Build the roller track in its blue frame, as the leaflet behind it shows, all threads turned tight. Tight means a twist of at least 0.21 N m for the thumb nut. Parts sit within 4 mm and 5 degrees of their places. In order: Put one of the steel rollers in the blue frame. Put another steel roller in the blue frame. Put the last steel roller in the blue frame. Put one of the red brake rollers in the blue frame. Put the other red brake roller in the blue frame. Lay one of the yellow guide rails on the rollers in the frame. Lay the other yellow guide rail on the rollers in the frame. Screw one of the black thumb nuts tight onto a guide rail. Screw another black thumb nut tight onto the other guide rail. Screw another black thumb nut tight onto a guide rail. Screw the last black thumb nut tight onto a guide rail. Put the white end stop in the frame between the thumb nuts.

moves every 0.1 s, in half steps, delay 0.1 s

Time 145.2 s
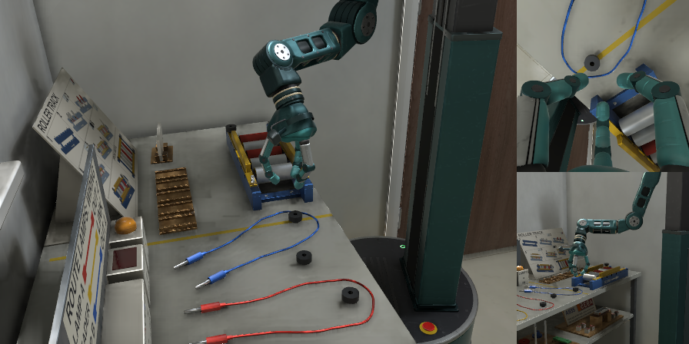C527 R511628483497600498438499578041t500471653i525514653m475514653e547558544

R504548490503492494500
R501544496
R501528499
hold
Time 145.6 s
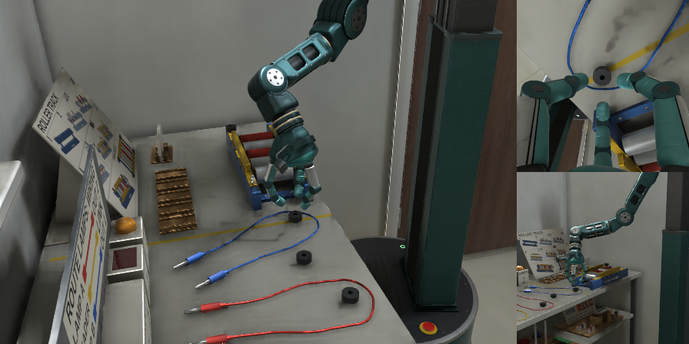C527 R512638481500600500434500575041t500471653i525514653m475514653e542554539

hold
hold
hold
hold
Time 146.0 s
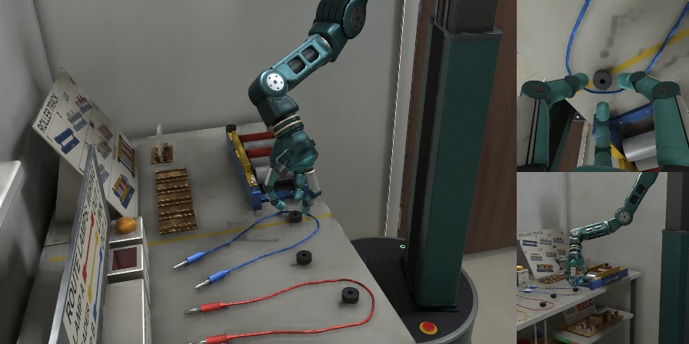C527 R512638481500600500434500575041t500471653i525514653m475514653e542555539

R500510500
R500518500
R500522500
R499522499
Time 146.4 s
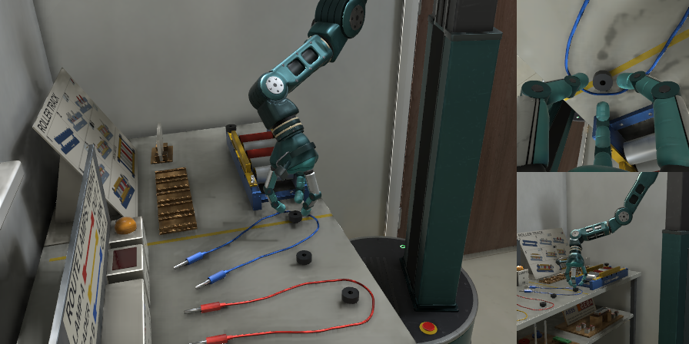C527 R512640481500600500434500575041t500471653i525514653m475514653e542554538

R499522499
R500520500
R501512501
hold
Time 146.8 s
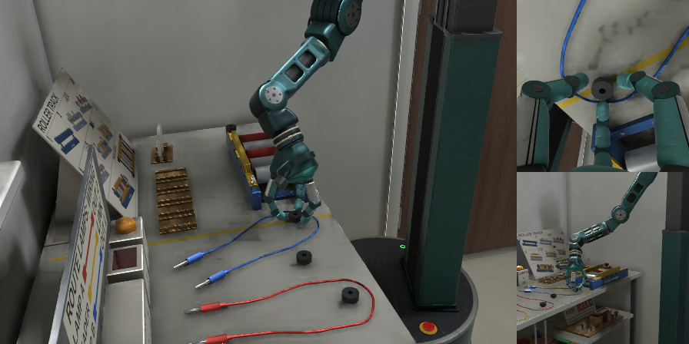C527 R512645481500600500434500575041t500471653i525514653m475514653e539551535

hold
Rt500503500i497498500m503498500
R500500500t500506500i495497500m505497500
Ri495497500
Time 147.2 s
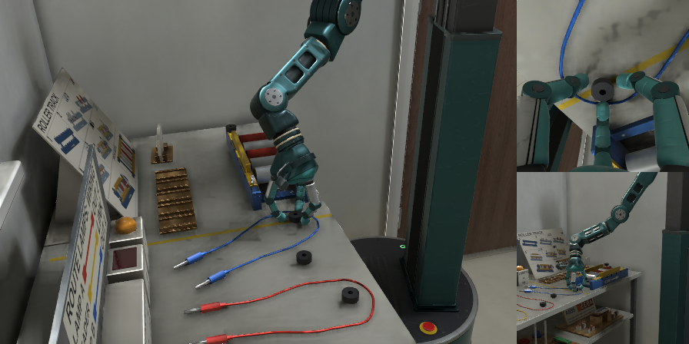C527 R512645481500600500434500575035t500474653i522513653m478513653e539552535

Rt500506500i495497500m505497500
Rt500503499i495497498m505497498
Rt500509496i488493494m512493494
Rt500510496i488493494m512493494
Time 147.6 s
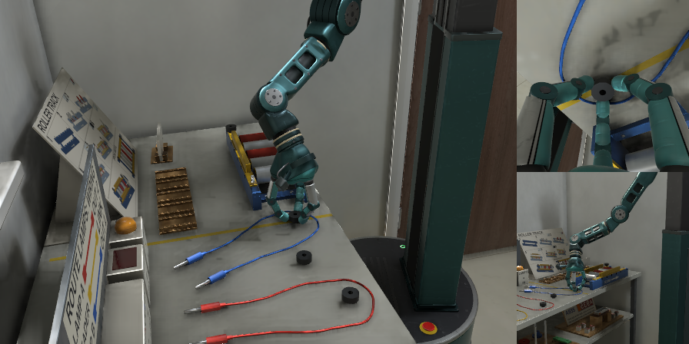C527 R512645481500600500434500575026t500478652i518511652m482511652e539552535

Rt500510496i488493494m512493494
Rt500511495i486492493m514492493
hold
hold
R500494500
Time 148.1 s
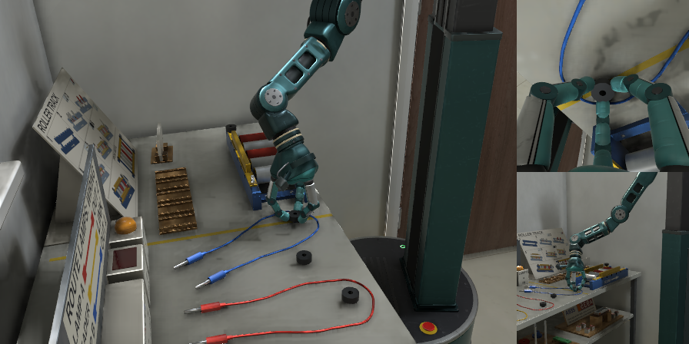C527 R512645481500600500434500575024t500480652i517510652m482510652e539552535

R500482500e499482499
R500466500e497462497
R500454500e500456500
R501450501e506462506
